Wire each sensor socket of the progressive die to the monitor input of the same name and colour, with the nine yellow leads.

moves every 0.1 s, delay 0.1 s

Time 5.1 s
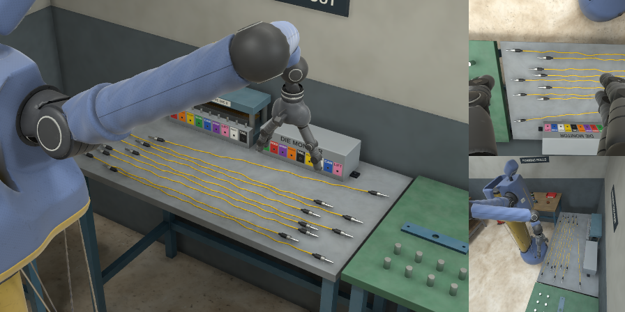C533 R538778674500600501419500559153t500408677i515590678m485590678e509654575

R498498500
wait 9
R499496499
R499490499e502494499
R498482500e502485500
R497475501e501480500
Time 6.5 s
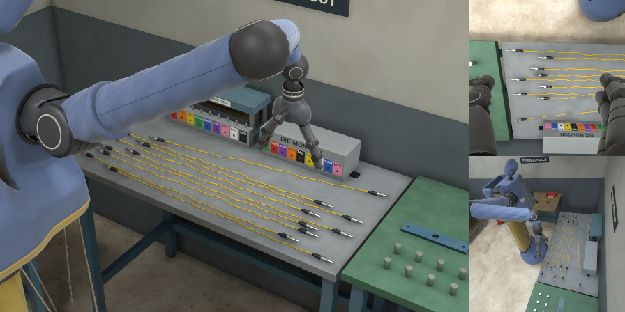C533 R538775674500600501419500559153t500408677i515590678m485590678e509653574

R497473500e500481499
R498475500e501482499
R499477500e502482500
R499479500e502482500
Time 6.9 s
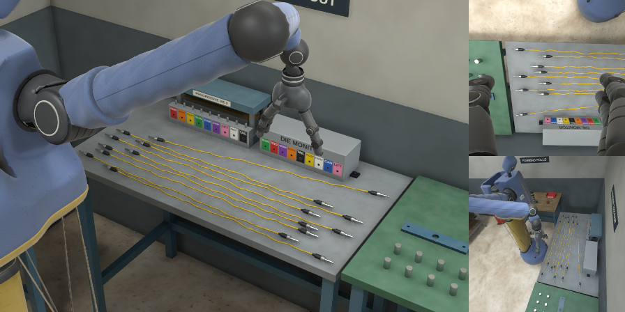C533 R538765674500600501419500559153t500408677i515590678m485590678e509643574

R499481500e502483500
R498486500e504487500
hold
hold
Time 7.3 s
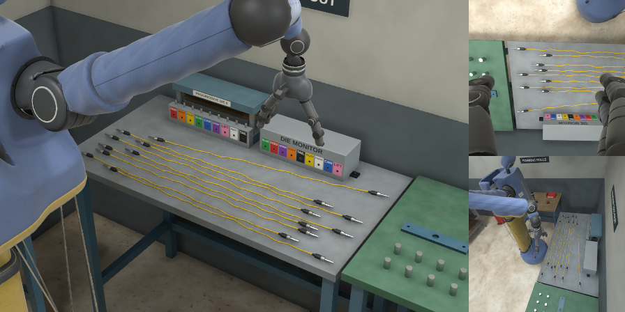C533 R538758674500600501419500559153t500408677i515590678m485590678e509635575

hold
hold
hold
B501500502
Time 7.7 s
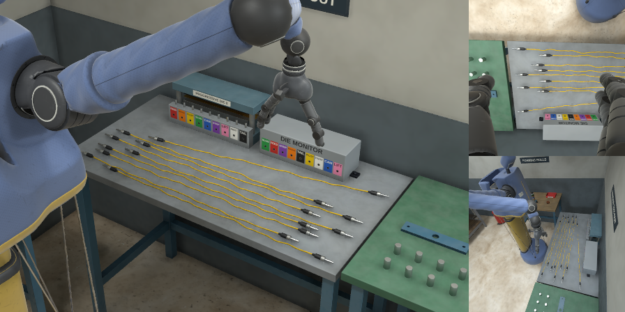C533 R538759674500600501419500559153t500408677i515590678m485590678e509634575

B505500514
B511500532
B516499547
B518499553
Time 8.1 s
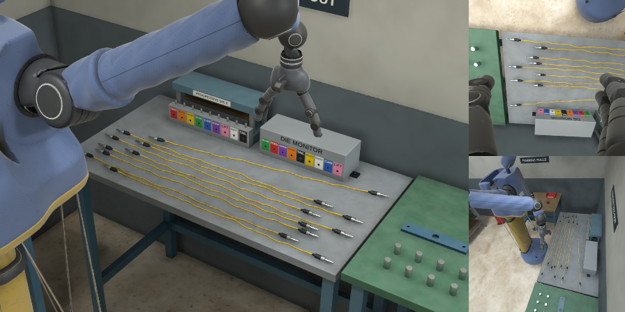C533 R537758694500600501414499551153t500408677i515590678m485590678e517634594

B517500550
B514500539
B508500521
hold
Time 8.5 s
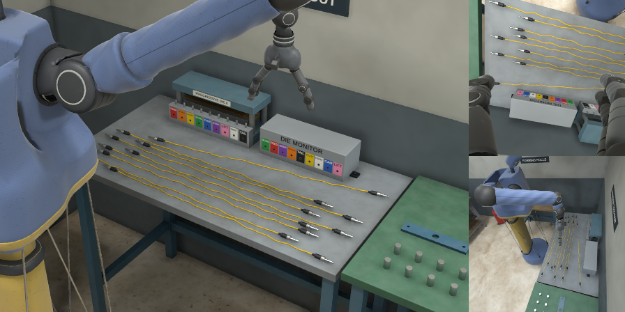C533 R534759722500600500409500542153t500408677i515590678m485590678e524634616

hold
R499498498
hold
hold
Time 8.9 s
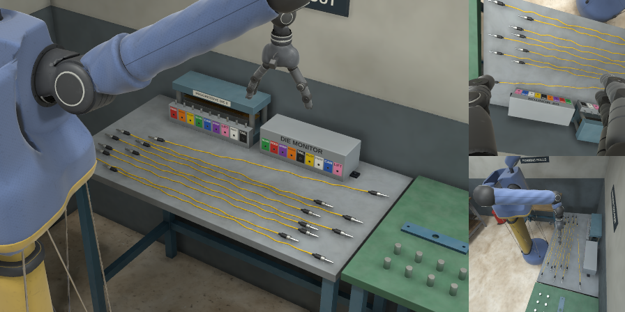C533 R533758721500600501409500541153t500408677i515590678m485590678e525634618

hold
hold
hold
hold
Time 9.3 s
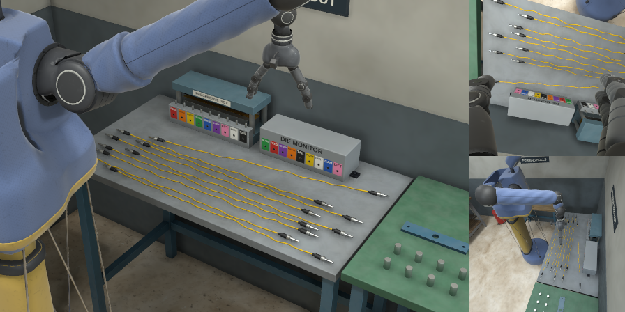C533 R533758722500600501409500541153t500408677i515590678m485590678e525634619

R500500498t500501500i500499500m500499500
R502502496501501500500t500510500i500490500m500490500
R507507491502502502500t500512500i500488500m500488500
R513514484504503504500t500510499i500489499m500489499
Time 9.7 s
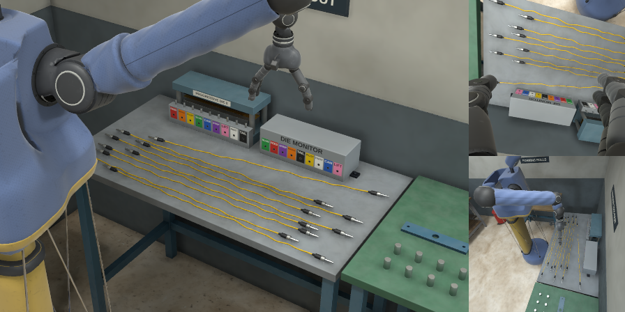C533 R534760720499600502409499542146t500415677i515583679m485583679e525635617

R516525478506504506500t500508499i500490499m500490499
R516534476507505508500t500507500i500489500m500489500e511548458
R511543479508504509500t500506500i500488500m500488500e508547464
R504548485508502509500t500506500i500488500m500488500e508550470
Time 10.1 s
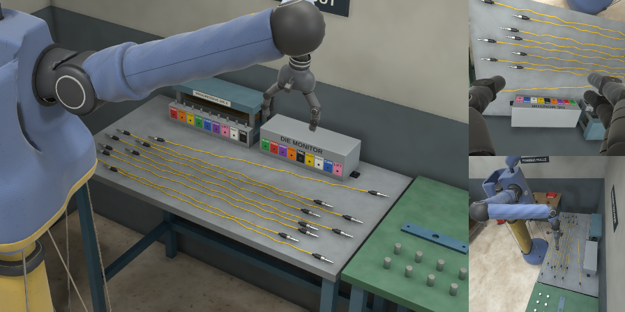C533 R542772711489599512413485547121t500426677i515569678m485569678e529652601

R497550493507501509500t500507500i500488500m500488500
R491550499506500509500t500508500i500488500m500488500
R485550505506499508500t500509500i500488500m500488500
R481548509506498508500t500509500i500488496m500488496
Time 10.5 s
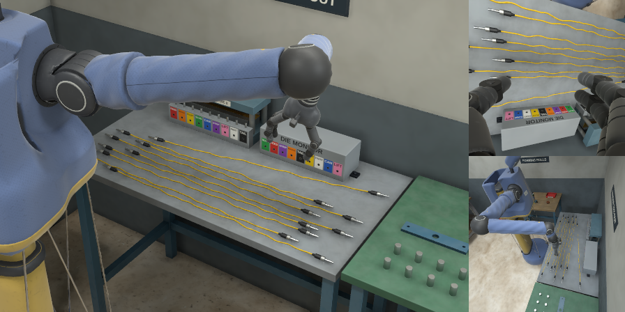C533 R540795710474594522417467545097t500435677i515554678m485554678e533673592

R478543513506497507500t500509500i500488491m500488491
R477539516505496507500t500510500i500487484m500487484
R476534518505496506500t500510500i500488487m500488487
R477529517504496504500t500511494i500490492m500490492
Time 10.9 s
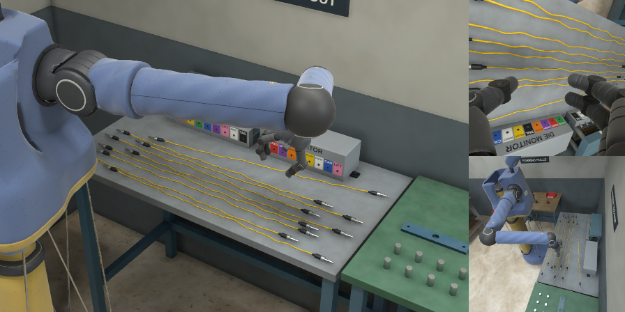C533 R530815716462588527419454537067t500447677i515536665m485536665e537697592

R475522520503495504500t500512488i500492497m500492497e498573507
R468510526504494505500t500512484i500496499m500496499
R462500532505493505500t500512488i500497500m500497500
R458496534504492505500t500509494i500498500m500498500
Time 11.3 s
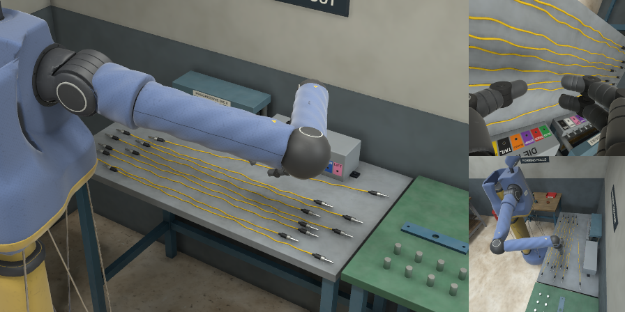C533 R518822727454583530420446527043t500463663i515528660m485528660e537726595

R458494535504491505500t500507498
R458495534504491504500t500498503
R458496533504491503500t500499501i500495498m500495498
R458496533503490502500t500503499i500500499m500500499
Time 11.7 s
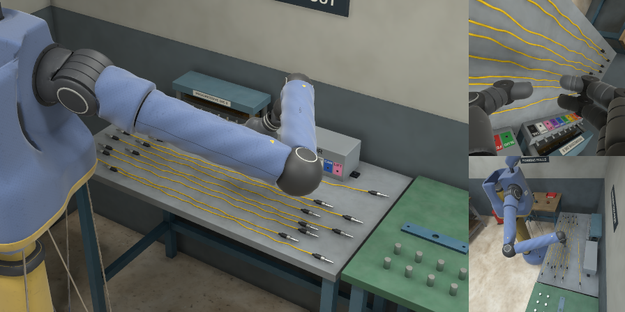C533 R500821742445578528421440513035t500468660i515526660m485526660e536749608

R458496533503490502500i500501500m500501500
R457498533504490501500
R456499532504489501500
R456499532503489500500
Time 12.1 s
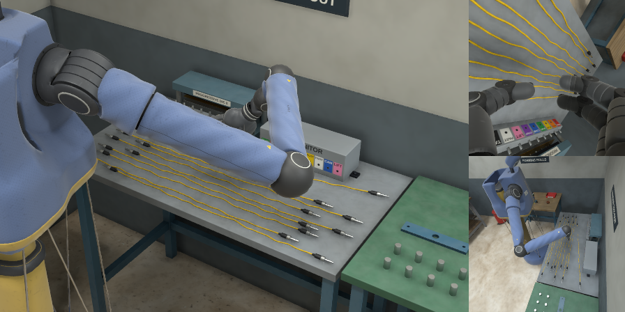C533 R482820757439576523422438498031t500472659i515526660m485526660e533764627

R456499531503489499500e495513548
R456500531504488498500e497504548
R455501531504487497500e496501550
R455502530504486496500e494499553
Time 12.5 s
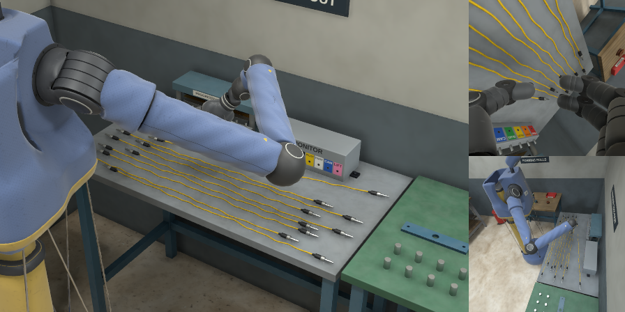C533 R463821771437576515423440480031t500472659i515526660m485526660e531771649

R455504530504486495500e492497556
R456509530504485494500e490495556
R458515529505484493500e487494557
R460519529505483491500e485491559
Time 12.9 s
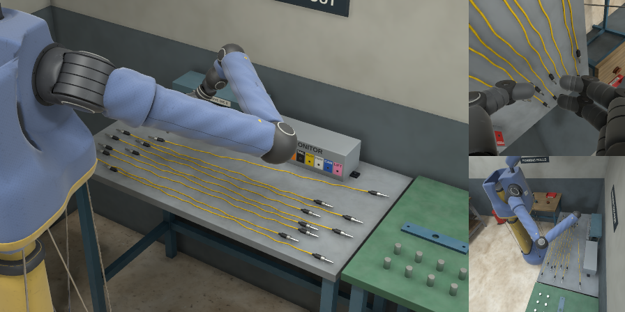C533 R444825785441580506425448459031t500472659i515526660m485526660e527770675

R463521529506481488500e482486563
R468522530506480485500e479480566
R475523531506479483500e477475565
R484522531507479481500e475471562
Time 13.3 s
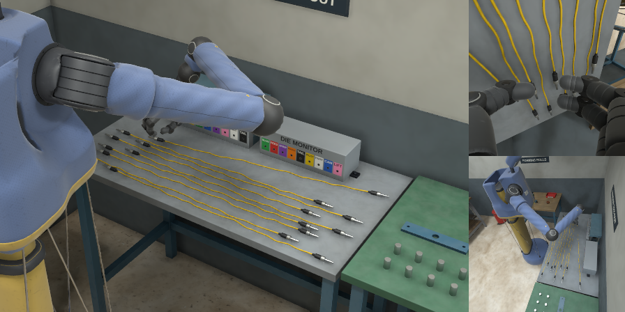C533 R429835798456590497433465434031t500472659i515526660m485526660e519764703

R494520529507481480500e476468555
R501520527507482480500e477463551
R506520525506484481500e478463545
R509515521505488484500e481467535
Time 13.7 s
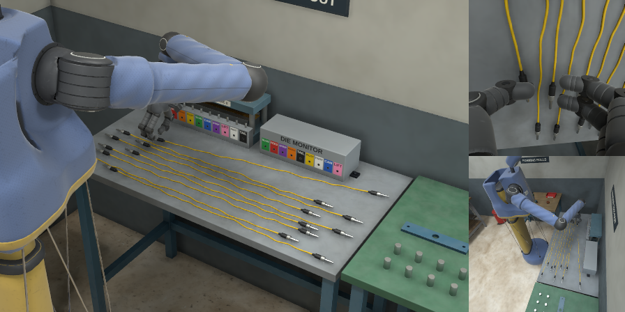C533 R428846811485599497449489414031t500472659i515526660m485526660e508750728

R509510515503492488500e486475524
R506505508502496493500e492483514
R503502504e497489507
R499500501501500499500e499496502
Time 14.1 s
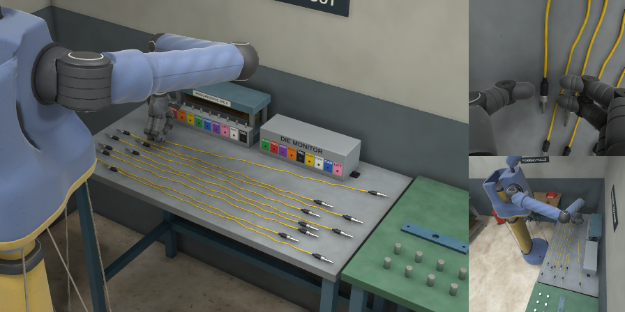C533 R432850817500600499458499409031t500472659i515526660m485526660e502738740

Re499499501
hold
hold
hold
hold
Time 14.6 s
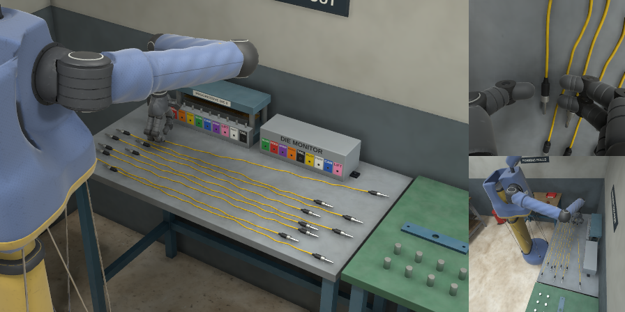C533 R432851818500600500458500409031t500472659i515526660m485526660e502737741

R498497499
hold
hold
hold
R497504501t500505500i500495500m500495500e496496505
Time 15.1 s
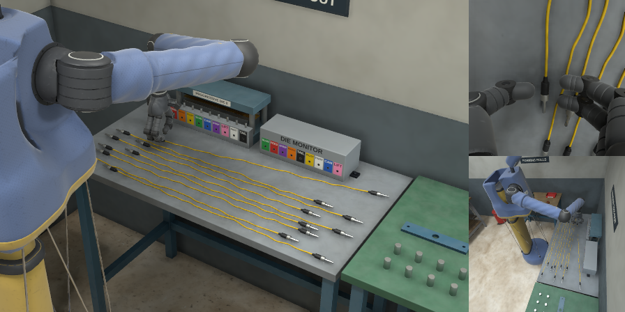C533 R432850817500600500458500409031t500472659i515526660m485526660e502736741

R495510503500499500500e493489510
R496512502i500495500m500495500e493488510
R498512501t500503500i500495500m500495500e494491508
R499508499t500503500i500495500m500495500e497495504
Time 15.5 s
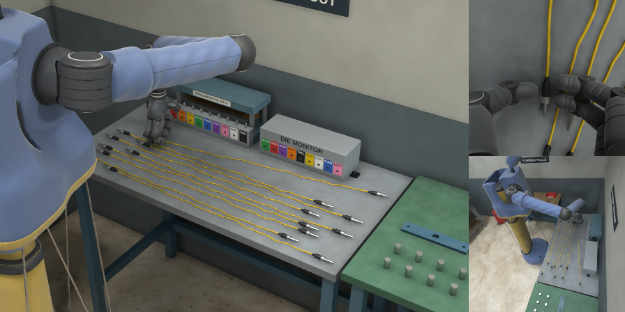C533 R431854818500600500458500409022t500477659i515521660m485521660e499732744

R499504499t500503500i500495500m500495500
Rt500503500i500495500m500495500
Rt500503500i500495500m500495500
Rt500504500i500495500m500495500
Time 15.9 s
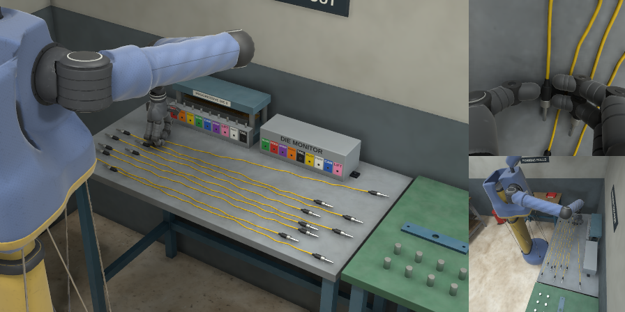C533 R431856818500600500459500409014t500480658i515516660m485517660e499731745

Rt500504500i500495500m500495500
Rt500499500i500495500m500501500
Rt500503498i500497498m500497498
R500500500t500511494i500491495m500491496
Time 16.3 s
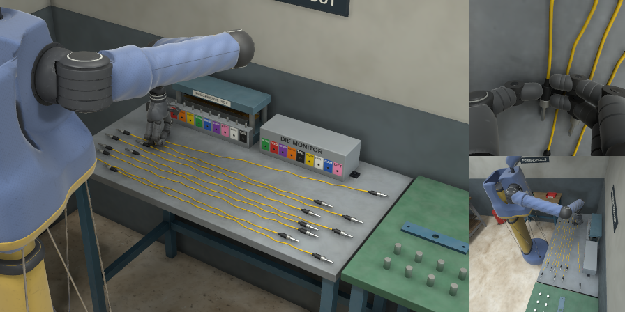C533 R431856818500600500459500409009t500482659i515512660m485515660e499731745

R500490500t500518490i500487492m500485493
R500479500t500518489i500485491m500484492
R501470499500503500500e505478500
R503466498499507500500t500517489m500484491e504468502
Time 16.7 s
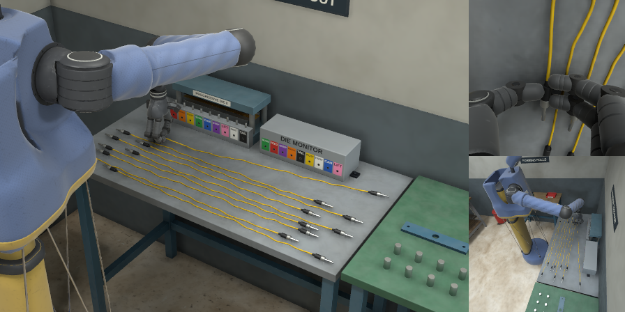C533 R431853819500600500458500409005t500485657i515511659m485513659e500728745

R509470499499516499500e506475498
R515479498498525499500i500485491e505481498
R520490498498531499500e506486496
R523495499498534499500e508496493
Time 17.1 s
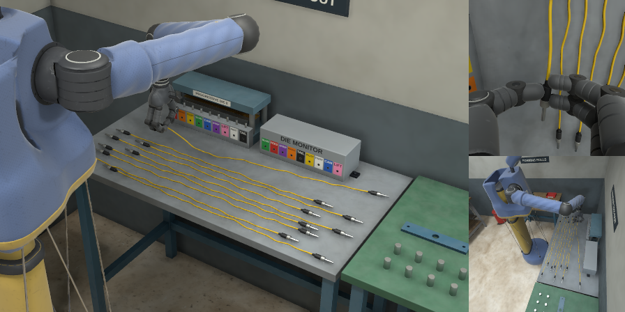C533 R435841818500600499438499421005t500485657i515511659m485513659e502717744

R523499497497534499500e507495493
R522499497497534499500e506493494
R522498498498535499500e506490495
R522499497498535499500e507491493
